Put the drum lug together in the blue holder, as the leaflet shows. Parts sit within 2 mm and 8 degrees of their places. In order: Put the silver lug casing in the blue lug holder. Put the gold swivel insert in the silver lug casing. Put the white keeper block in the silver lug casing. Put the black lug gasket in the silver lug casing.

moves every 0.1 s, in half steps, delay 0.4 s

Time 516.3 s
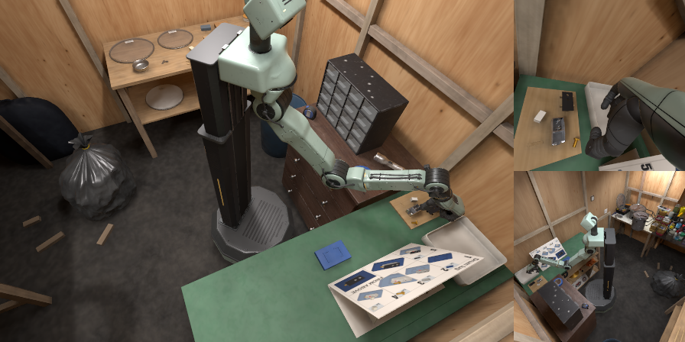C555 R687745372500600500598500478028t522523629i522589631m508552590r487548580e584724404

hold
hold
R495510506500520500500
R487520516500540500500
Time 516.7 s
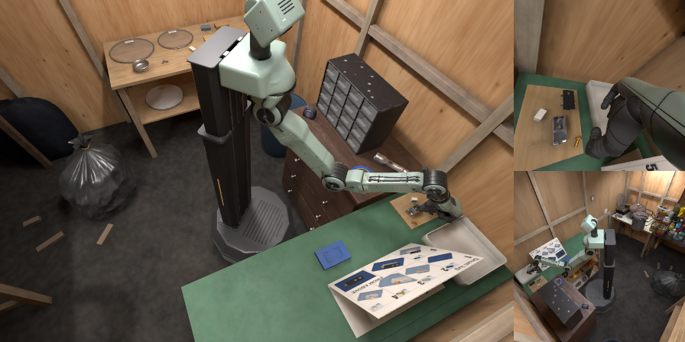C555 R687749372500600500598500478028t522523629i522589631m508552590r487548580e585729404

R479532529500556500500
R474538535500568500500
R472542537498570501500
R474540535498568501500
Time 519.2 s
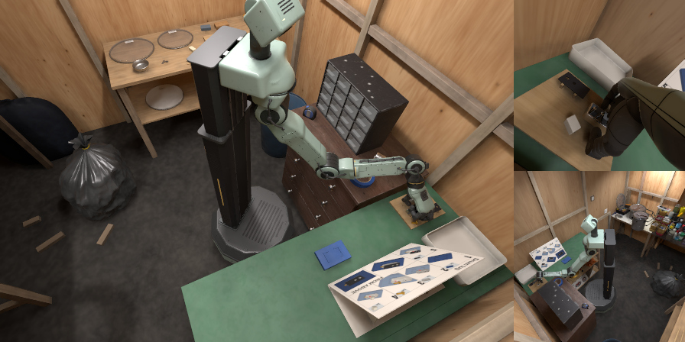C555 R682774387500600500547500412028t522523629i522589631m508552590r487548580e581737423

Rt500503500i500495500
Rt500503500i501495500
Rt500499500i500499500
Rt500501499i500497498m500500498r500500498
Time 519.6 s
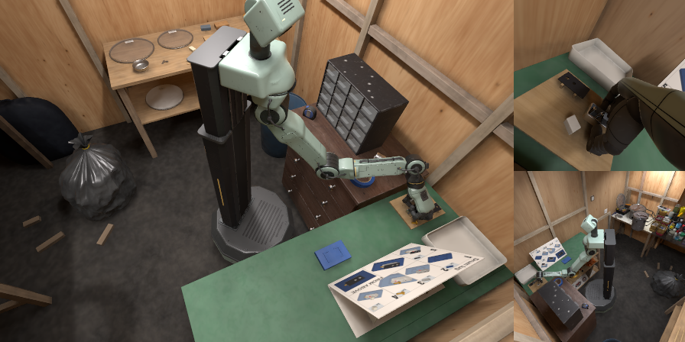C555 R682774387500600500547500412020t522529629i523582631m508552590r487548580e581737423

Rt501505498i501495497m500499496r500500496
Rt500507498i501493497
R500496500m500500496r500500496
R496478498t500507498i501492498m500500496r500500497
R492458496i501492497m500500496r500500497
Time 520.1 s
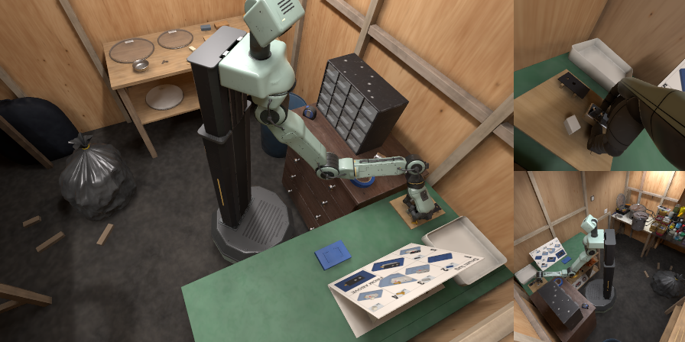C555 R682774386500600500547500412017t522530629i523578631m508552589r487548580e581737423

R488454494m500500496r500500497
R487460495
R492476496m500500496r500501497
R498492497
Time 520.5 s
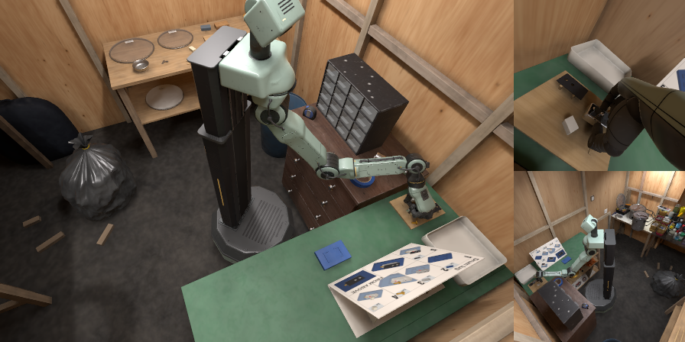C555 R682771386500600500547500412014t522532629i523578631m508552583r487548574e581737423

Rm500501497r500501497
hold
R497496500m500502498r500501498
R484482494
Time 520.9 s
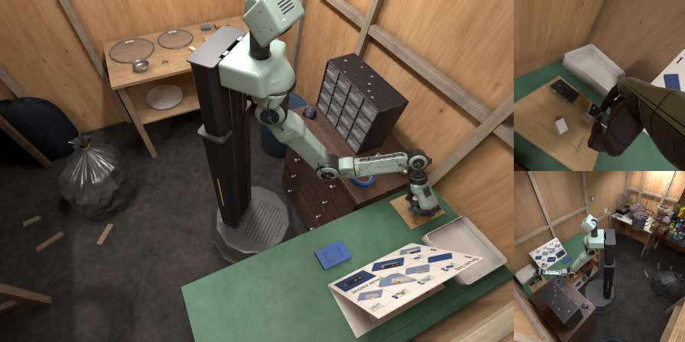C555 R679764385500600500547500412014t522532629i523578631m508552579r487549571e582737422

R466468482500502500500
R436472467r500501499
R408484455498502501500
R393494448
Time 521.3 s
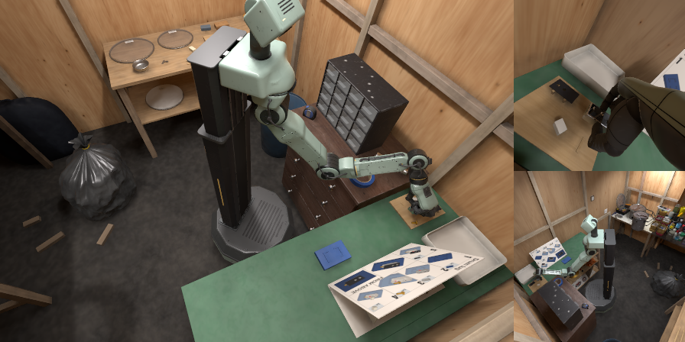C555 R679763385500600500547500412015t522532629i523578631m508554576r487550568e582737422

R388500444498502501500
R388504444
R391502445498502501500
R388502444
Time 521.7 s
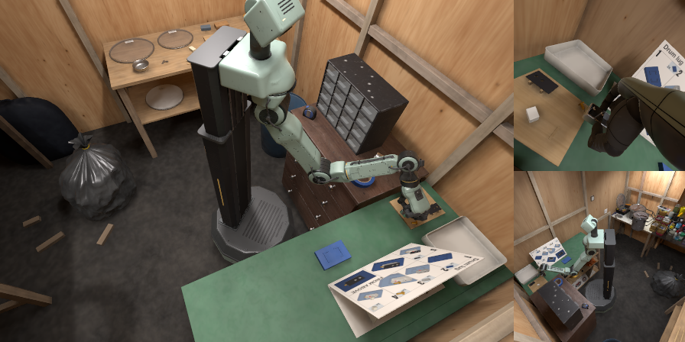C555 R663758377501600499546499411015t522532629i523578631m508554576r487551567e574742420

R388502444
R390502443498502504500
R390500443
R389500446498502501500
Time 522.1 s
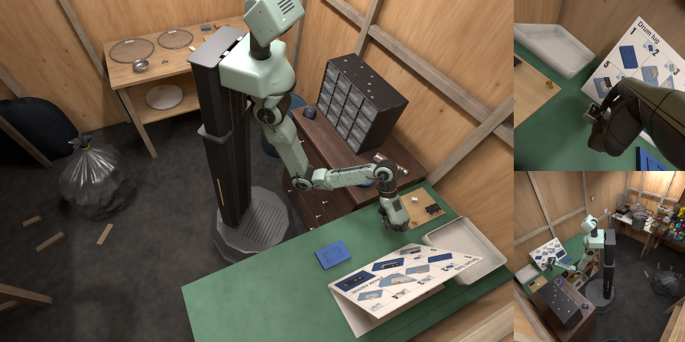C555 R639758365501600498545498411015t522532629i523578631m508554576r487551567e558751417

R389500446
R391500445497502502500
R393502445497502502500
R404510453
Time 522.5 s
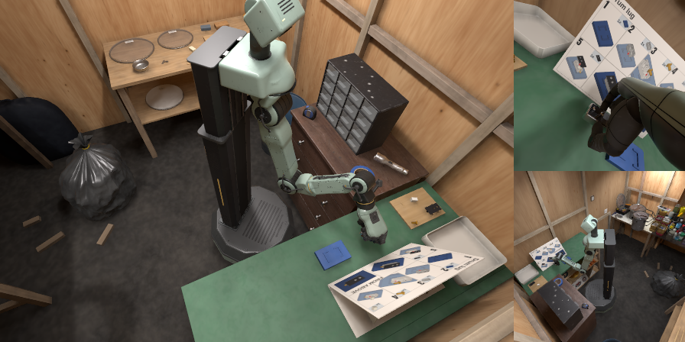C555 R617759354500600497544498410015t522532629i523578631m508554576r487551567e543756416

R419516461498502501500
R445522473
R471528486
R489518495
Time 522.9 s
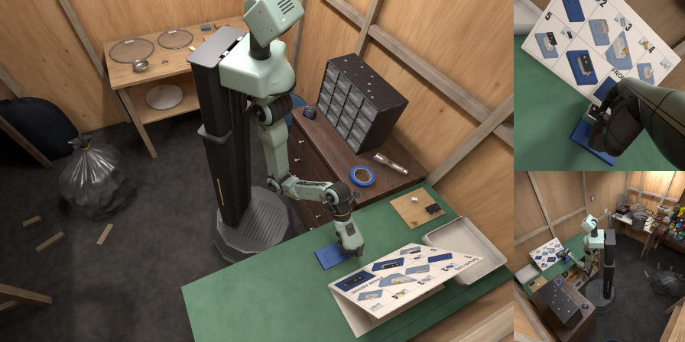C555 R590759340500600496543496410015t522532629i523578631m508554576r487551567e531759417

R497506500
R500500500498502501500
hold
hold
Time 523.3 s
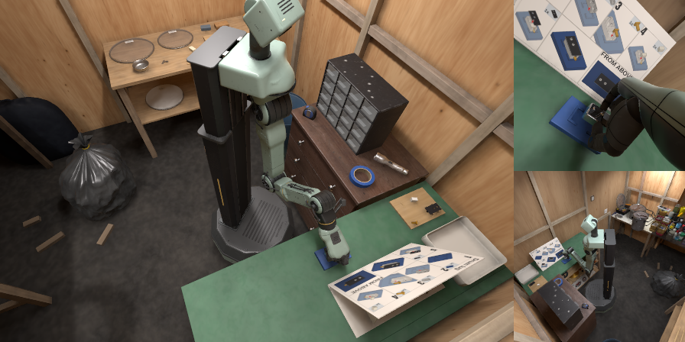C555 R579764335500600496543496410015t522532629i523578631m508554576r487551567e525760420

R511510505493500500500
R517522507486502500500
R513522508486502500500
R505516504488502501500
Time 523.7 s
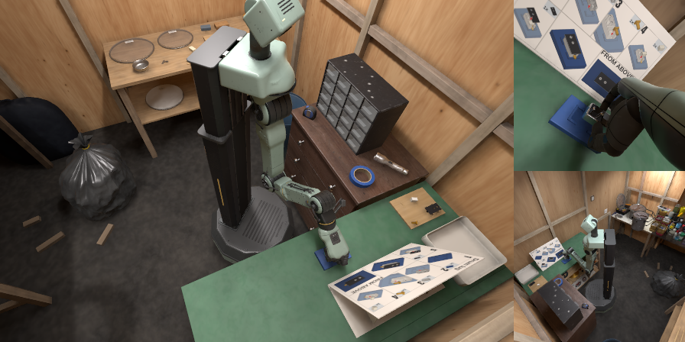C555 R579764335500600495542495409015t522532629i523578631m508554576r487551567e524760420

R501512502
R501510502497500500500
R504506502
R505502504
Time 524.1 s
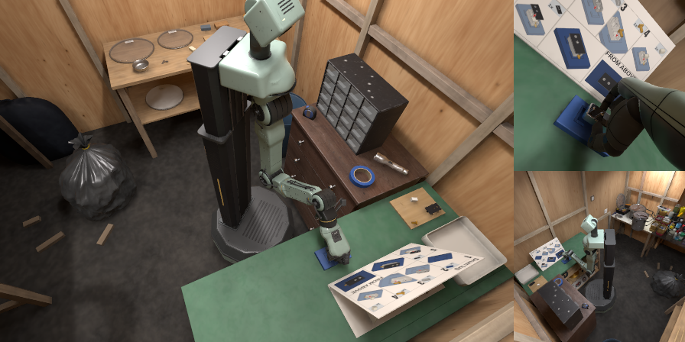C555 R582768336499599486541488410015t522532629i523578631m508554576r487551567e521761426

R504502502503498493500
R500504500506498488500
R495502503
R496500508
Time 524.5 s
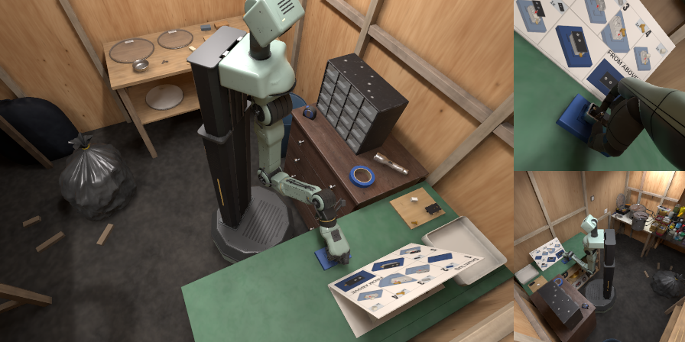C555 R582770336499599484541486410015t522532629i523578631m508554576r487551567e520761428

R498500504507500503500
R499504498516500506500
R499504496517500507500
R499504496512500506500
